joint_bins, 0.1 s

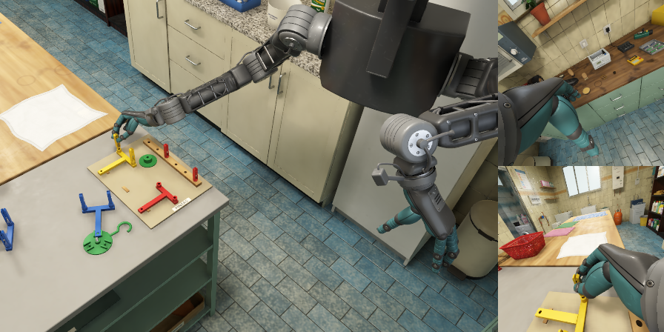R joints -33 25 35 97 -16 -46 126, 300 -745 83, 65 -32 -69, -39 -92 6, 4, tips 15 36 124, 23 55 126, 5 56 124, -10 43 56. L joints 128 24 -122 85 97 -98 127, 590 191 466, 5 -9 -99, -24 -97 7, 96, tips 15 12 123, 21 -106 124, 4 -106 125, -13 -107 122. Torso joints 509. Base. Camera 1172 71 1149, -65 -25 -72, -43 90 8

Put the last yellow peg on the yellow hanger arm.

127 127 130 129 127 131 129 0 128 128 128 128 128 128 128 128 128 128 128 128 128 128 128 128 128 128 128 255 128 128 128 128 128 128 128 128 128 128 128 128 128 128 128 128
